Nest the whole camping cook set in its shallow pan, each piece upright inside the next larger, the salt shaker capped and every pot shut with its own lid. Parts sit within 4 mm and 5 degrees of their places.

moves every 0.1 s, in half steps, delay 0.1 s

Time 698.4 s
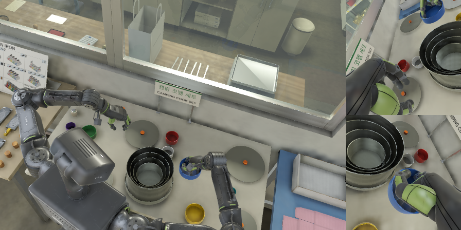C552 R547804405499596473463524590000t550586574i521556626m506639615r487559622l472601604e573756324 L465788452501600499402501479028t515474624i524432625m506432625r490460566l479461559e367757457

R398476506t499500499m495506495r500498500
R395492505m495506495r500499500e497484545
R397512504t499500500m496506495
R401530503500502500500t499500500m498506495r500498499
R414552503i500493498m501506495r501495498
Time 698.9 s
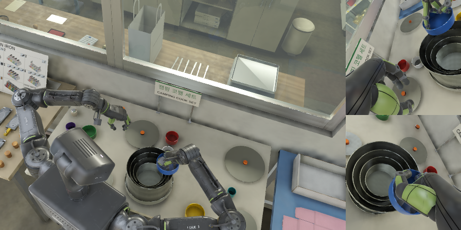C552 R519803406499596473463525590000t549586573i521557626m502638615r487558622l472601604e572754337 L464788452501600499402501479028t515474624i524432625m506432625r490460566l479461559e367757457

R431570503m504506495r501495498
R454578500m505506496
R476574498m505506495
R490560497t500499500m503506495
R498542497m500506496
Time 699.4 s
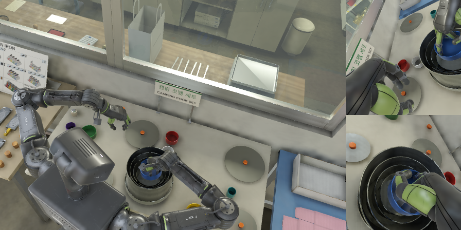C552 R506822407498596472463525590000t548586573i521554625m507636616r487556621l472601604e570763345 L464788452501600499402501479028t515474624i524432625m506432625r490460566l479461559e367757457

R499520496m496506496
Ri500497499m495506496
Rm495506496r500497499
Rm496506495
Rt499500499i499496498r500498500
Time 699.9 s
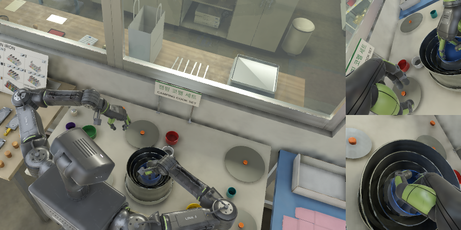C552 R506826407498596473463525590000t548586573i521554626m502636617r487555621l472601604e570765345 L464788452501600499402501479028t515474624i524432625m506432625r490460566l479461559e367757457

Rt500501500m500506495r500499500
R502498499m504506496
Rt501501501i500496499m505506496
Rm505506496
Rm504506495
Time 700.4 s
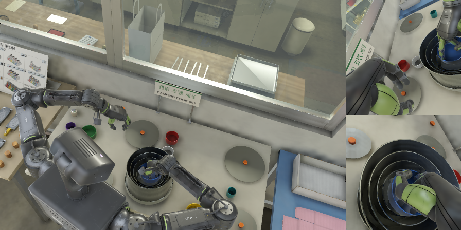C552 R506826407498596473463525590000t548586573i520554625m505636616r487555621l472601604e570765345 L464788452501600499402501479028t515474624i524432625m506432625r490460566l479461559e367757457

Ri500497499m501506496
Rt501500500m498506495
Rm495506495
R499500498503500500500m495506495
R497502500508500504500m495506495
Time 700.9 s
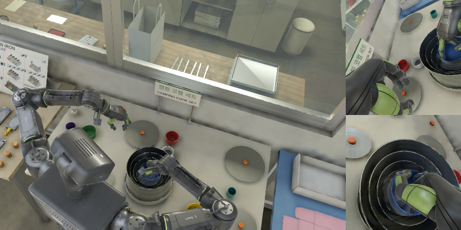C552 R506826407498596473463524590000t549587574i520554625m504636615r487556621l472601604e570765345 L464788452501600499402501479028t515474624i524432625m506432625r490460566l479461559e367757457

R497508500509500505500
R497518500508500504500m500506496e503510488
R497528500506500501500m503506496e500508497
R500532500m505506495e500514497
R500536500m505506495
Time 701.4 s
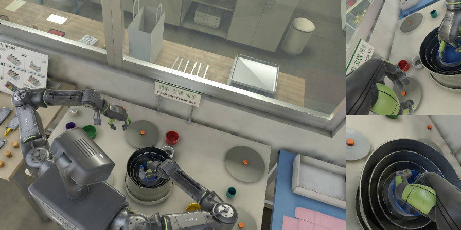C552 R505831408496598479463518591000t550587574i520555626m503636615r487555621l472601604e570768343 L465788452501600499402501479028t515474624i524432625m506432625r490460566l479461559e367757457

R499540498m504506495
R499544496
R499546496m499506495
R499542498m496506495
R499534498m495506495
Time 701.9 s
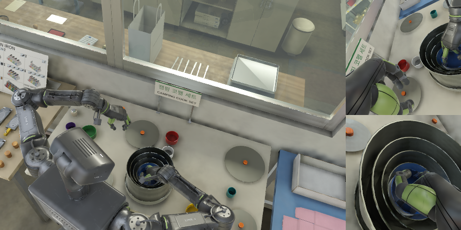C552 R505842408496598479463518591000t550587574i520554625m507636615r487556621l472601604e569773343 L464788452501600499402501479028t515474624i524432625m506432625r490460566l479461559e367757457

R500522497m495506496
hold
Rr500499499
Rm502506496
Rt499500500m505506496
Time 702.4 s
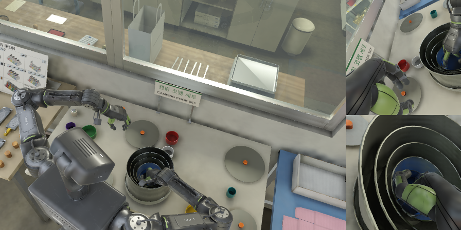C552 R505847408496598479463518591000t550586574i520555626m501636615r487555621l472601604e569776343 L464788452501600499402501479028t515474624i524432625m506432625r490460566l479461559e367757457

Rr500499500
Rm505506496
Rm502506496
Rm500506496
Rt501500500i500497499m496509493
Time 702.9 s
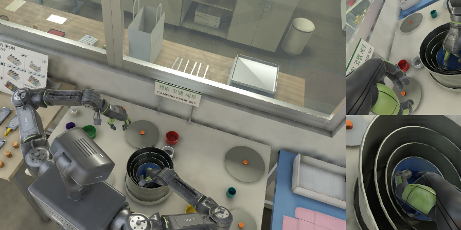C552 R505847408496598479463518591000t549586574i520555625m507636615r486557622l472601604e569776343 L464788452501600499402501479028t515474624i524432625m506432625r490460566l479461559e367757457

R499500498498500504500t504502499m493512491
R499502498495500509500m492513490
R500504497495500509500m494513489
R502506499i500493498m498515487
Rm504515486
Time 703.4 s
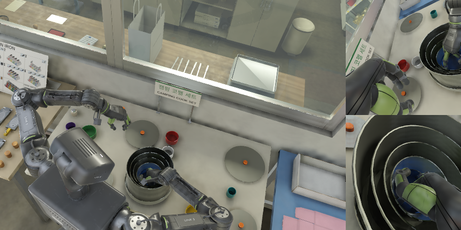C552 R505848408491597476462518591000t553588573i521558627m500639613r486557622l472601604e569777343 L464788452501600499402501479028t515474624i524432625m506432625r490460566l479461559e367757457

R499504498m509515486
Rm512515485
Rm512515486
R499502496m508515486
Rm502515486r501495498
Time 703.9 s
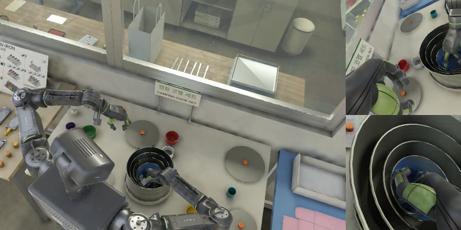C552 R505848408491597477462518591000t553589573i521556626m510639614r486559622l472601604e569777343 L464788452501600499402501479028t515474624i524432625m506432625r490460566l479461559e367757457

Ri499495498m494515486r501494498
Ri500493497m489512489r501496498
Ri500508500m489497500r500510500
Ri500508500m490492503r501509499
Ri499508500m495487507r501509499
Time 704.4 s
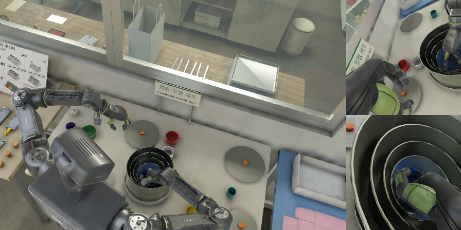C552 R505849408491597476462518591000t553588573i521560626m500639613r487563621l472601604e569777343 L464788452501600499402501479028t515474624i524432625m506432625r490460566l479461559e367757457

Ri500510500m499488507r500510500
Ri500510500r499507501
Rr500504501
hold
Rr500499500
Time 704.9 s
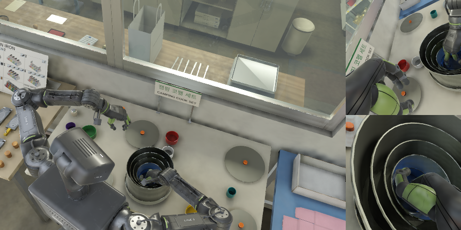C552 R505849408491597476462519591000t553588573i521575626m497625621r488574622l472601604e568777343 L464788452501600499402501479028t515474624i524432625m506432625r490460566l479461559e367757457

hold
hold
R499478498
R499452498e507472499
R500424500e510454500
R502406499i500500499
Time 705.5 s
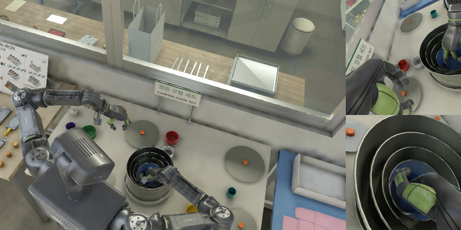C552 R505840408491597477462518591000t553588573i521575626m497625621r487573622l472601604e570772343 L465788452501600499402501479028t515474624i524432625m506432625r490460566l479461559e367757457

R508396494500498500500
R517396487500494500500
R536404475500490500500
R553418464499488498500
R568436454499484498500
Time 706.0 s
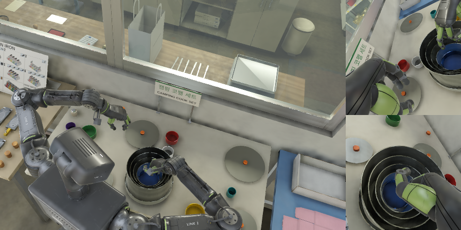C552 R513814403493597476457519588000t553588573i521575625m497625621r487573622l472601604e573759332 L464788452501600499402501479028t515474624i524432625m506432625r490460566l479461559e367757457

R579452449499480498500
R587470445500480497500
R587484443500480497500
R589496441500478497500
R588508444500478497500
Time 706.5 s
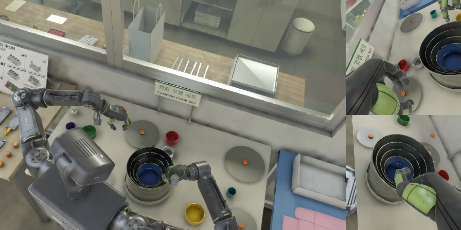C552 R534807390499597476443519580000t553588573i521575625m497625621r487573622l472601604e572758314 L465788452501600499402501479028t515474624i524432625m506432625r490460566l479461559e367757457

R587518445500478497500
R584528445499478496500
R580540446499480496500
R575552450500482497500
R567564456500482497500
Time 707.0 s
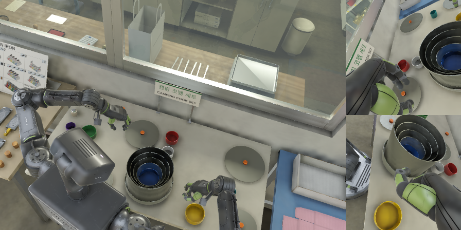C552 R560816374506597477428520567000t553588573i521575625m497625621r487573622l472601604e568760298 L465788452501600499402501479028t515474624i524432625m506432625r490460566l479461559e367757457

R556576461500484497500
R542584473500490497500e504506505
R527586482500494497500
R511568491502496499500
R501548494 L497498500
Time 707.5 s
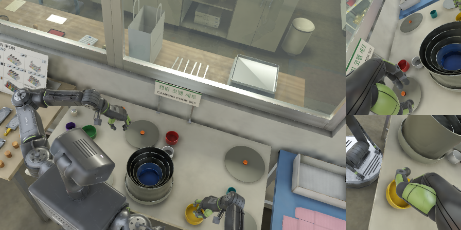C552 R570838368509597478423521560000t553588573i521575625m497625621r487573622l472601604e568763299 L465788452501600499402501479028t515474624i524432625m506432625r490460566l479461559e367757457

R499524498
R497506500
hold
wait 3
R497498500
R496498501
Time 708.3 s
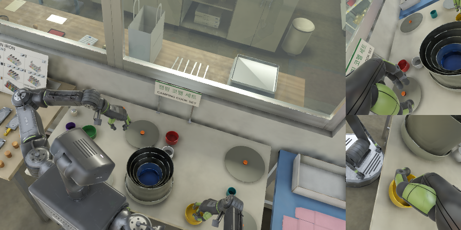C552 R570841368509597479423521560000t553588573i521575625m497625621r487573622l472601604e568763299 L465788452501600499402501479028t515474624i524432625m506432625r490460566l479461559e367757457

hold
hold
hold
Ri500513500m504513493r500515500l497509494
Rm506514492l496506496
Rm506512493l496507495
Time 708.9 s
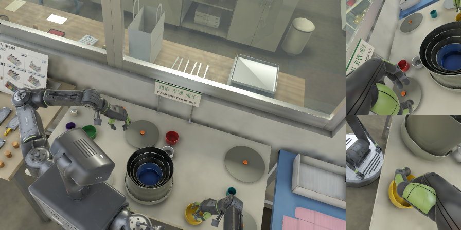C552 R570841368509597479423521560006t553588573i521585625m501635616r487584622l470607600e568763299 L465788452501600499402501479028t515474624i524432625m506432625r490460566l479461559e367757457

Rm504507496l496509493
Rm502505497l496510491
Rl497508493
Rm500502499
hold
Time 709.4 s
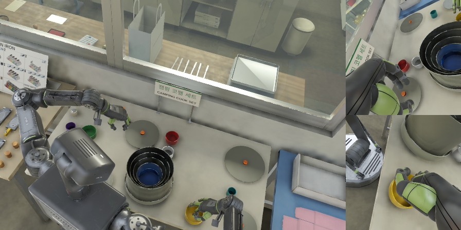C552 R570841368509597479423521560012t553588573i521587625m504644610r487588622l464619590e568763299 L465788452501600499402501479028t515474624i524432625m506432625r490460566l479461559e367757457

hold
R500506497499500498500t499500499l500501499
R504514495
R502516496
R500516497l500501499
R499520498
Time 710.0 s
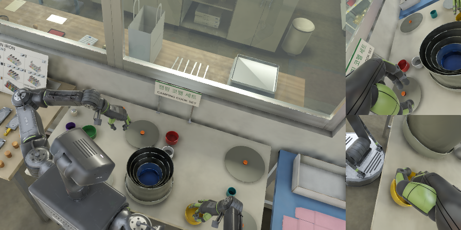C552 R571845367510597478423522560012t552588572i521587625m504644611r487588622l464620589e569764300 L465788452501600499402501479028t515474624i524432625m506432625r490460566l479461559e367757457

R499522498t500499500
R499520498
R498516501t499500500
R494508502t499500500
R492500503
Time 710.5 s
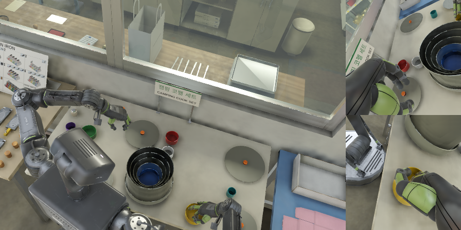C552 R571850368510597478423521560013t551588572i521587625m504644611r487588622l464621589e569766302 L465788452501600499402501479028t515474624i524432625m506432625r490460566l479461559e367757457

hold
hold
R497498500
Rt499500499
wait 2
Rt499499500i501492500r500492500
Ri502495501r498493501
Rt500499500i501496501r499494501
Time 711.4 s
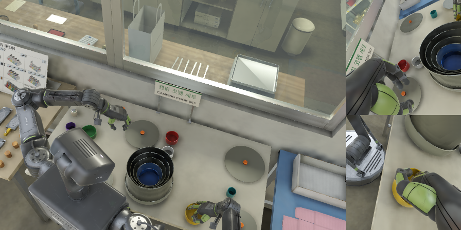C552 R570850368510597478423521560012t549587571i521583625m504644611r487584622l464621589e569766302 L465788452501600499402501479028t515474624i524432625m506432625r490460566l479461559e367757457

Rt500499499i500496501r499494501
Rt500500499i500495500r500493500
Rt501501500i500494500r501493500
Rt502501501i500494500r501493500
Rt502501502i500495501r501493500
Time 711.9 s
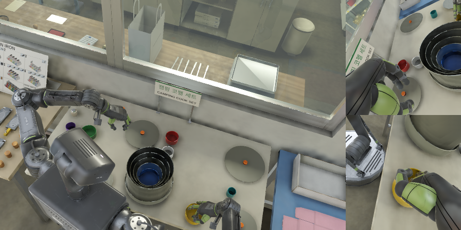C552 R570850368510597478423521560008t550587570i522576626m504644611r486575623l464621589e569766302 L465788452501600499402501479028t515474624i524432625m506432625r490460566l479461559e367757457

Ri500494500r501493499
Rt501501501i499494500m500503498r500494499
Ri499492499m500505496r500495499
Ri499491498m500506494
Rt501500500i499491498m500505495
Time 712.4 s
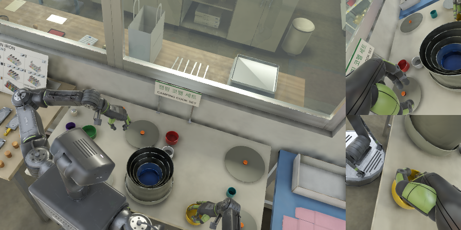C552 R570850368510597478423521560002t552588572i521571627m504641614r487570623l464621589e569766302 L465788452501600499402501479028t515474624i524432625m506432625r490460566l479461559e367757457

R499496498t500499501m500505496
R499484498m500506495
R497468500i500494499m499506495
R496450501m499506495
R494436502m498506495
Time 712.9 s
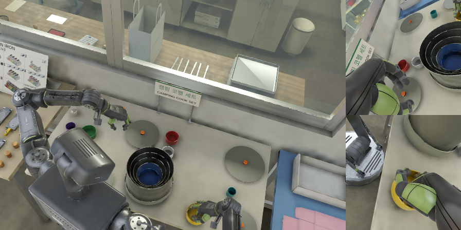C552 R570846368510597478423521560001t552587573i521568626m505639614r487568622l464621589e569764300 L465788452501600499402501479028t515474624i524432625m506432625r490460566l479461559e367757457

R486418505500502500500i500495499
R479404512500504500500t500500501m498506495l500500501
R468400520500508500500r500497499
R457404526500510500500r500496499
R446412532500512500500m500506495l499502498
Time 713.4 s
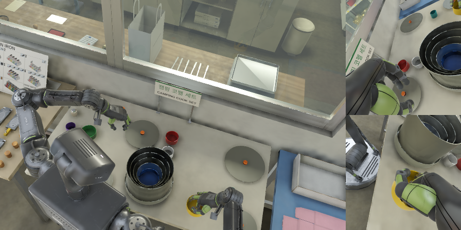C552 R565823371509597478425521563001t552587574i521568626m503638615r487567622l465619590e568760297 L465788452501600499402501479028t515474624i524432625m506432625r490460566l479461559e367757457

R437420536498514501500i500496499m501506495l499502498
R429430542498516501500t500500501m502506496
R424438546500518500500m503506496
R418452548500520500500r500498500
R412464550500520500500
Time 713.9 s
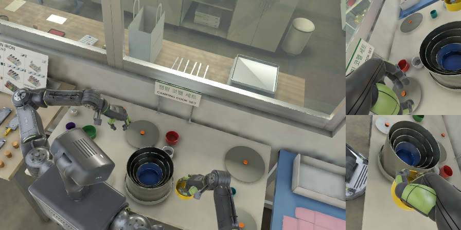C552 R546803382506597477435522573000t552587575i521568626m505638615r487567622l464621588e570758306 L465788452501600499402501479028t515474624i524432625m506432625r490460566l479461559e367757457

R409478553500520500500m500506495
R408492554501522502500m498506495e508470572
R409510553501522502500m496506495 Le497496500
R414528549500522500500m495506495
R420550544500520500500
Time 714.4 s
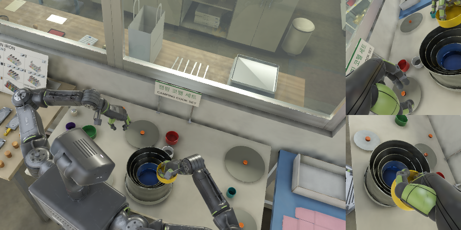C552 R522802397502597475451522584001t552587575i521568626m503638615r486567623l464621588e573753327 L465788452501600499402501479028t515474624i524432625m506432625r490460566l479461559e367756457

R431568538503516500500
R446582529503512500500m501506495
R460592521501510502500m504506496
R476592511500508500500m505506496r500499499
R488584504m505506496
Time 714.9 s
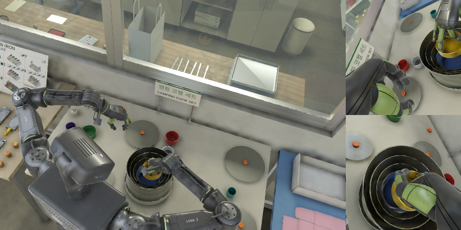C552 R506822406498597476461522590001t552587575i521568626m504638615r486567623l464621588e571763343 L464788452501600499402501479028t515474624i524432625m506432625r490460566l479461559e367756457

R497566500i501497500r500498499
R500544497m500506496r500497500
R500522497m497506496
Rt500500499m495506495
Ri500497499m495505496
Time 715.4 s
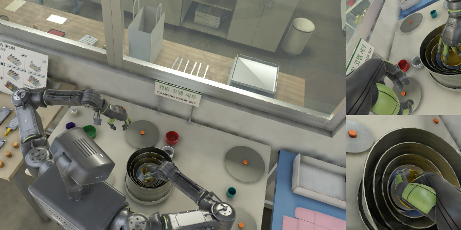C552 R505836406498597476462522590001t552587575i522568626m505639615r486568623l464621588e570769344 L465788452501600499402501479028t515474624i524432625m506432625r490460566l479461559e367756457

Rm496504496r500497499
Rt499500499m498505496r500498499
Rm500506495
R500498497m503506496
Rm505506495
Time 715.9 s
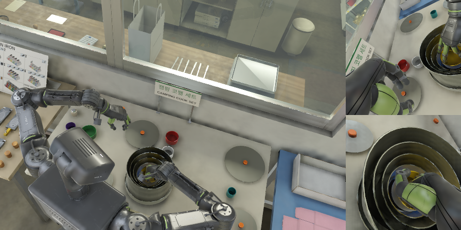C552 R505836406498597476462522590001t551588574i522569626m502638615r486567622l464621588e570769344 L464788452501600499402501479028t515474624i524432625m506432625r490460566l479461559e367756457

R500498497m505506495
Rt500500501l500499501
hold
Rm498506496l501499501
R499498498503500498500m495506495r500497499l501499501
